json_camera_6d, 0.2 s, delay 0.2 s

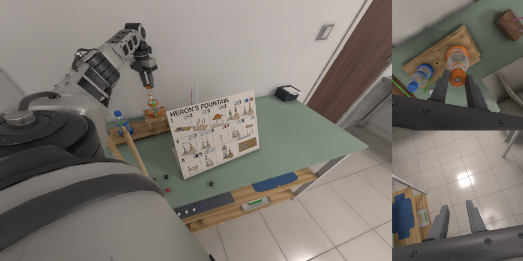R 526 253 -18, 56 53 64, 18 68 -72, 31. L -231 -222 677, 1 73 68, 92 26 -28, 29. Base. Head 45 43. Camera 574, 0 -73 -69
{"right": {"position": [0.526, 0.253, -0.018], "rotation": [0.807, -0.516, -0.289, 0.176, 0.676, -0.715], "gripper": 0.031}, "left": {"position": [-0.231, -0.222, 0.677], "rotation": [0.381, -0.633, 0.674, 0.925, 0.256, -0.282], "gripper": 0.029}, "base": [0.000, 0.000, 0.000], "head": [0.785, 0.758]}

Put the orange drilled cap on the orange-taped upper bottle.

{"right": {"position": [0.526, 0.253, -0.019], "rotation": [0.807, -0.515, -0.289, 0.176, 0.676, -0.715], "gripper": 0.032}, "left": {"position": [-0.230, -0.221, 0.678], "rotation": [0.385, -0.634, 0.671, 0.923, 0.260, -0.283], "gripper": 0.019}, "base": [0.000, 0.000, 0.000], "head": [0.783, 0.758]}
